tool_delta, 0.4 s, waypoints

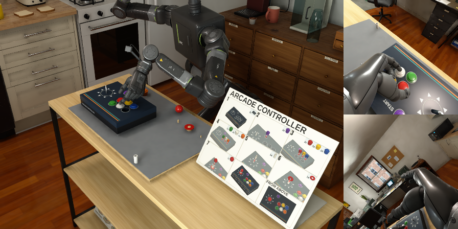R -245 440 1858, 14 3 -99, -98 -16 -14, 96, tips 15 -12 123, 21 106 124, 4 106 125, -13 107 122, -28 104 102. L -214 810 1413, -67 74 8, -13 -23 96, 34, tips 15 -13 124, 16 -79 125, 6 -43 73, -10 -40 63, -21 -38 57. Camera 909, 0 54 84, 100 0 0

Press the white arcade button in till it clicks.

R500500500500500500500 L490499511499499499501t500500500i498498501m500499501r500500503l500499502
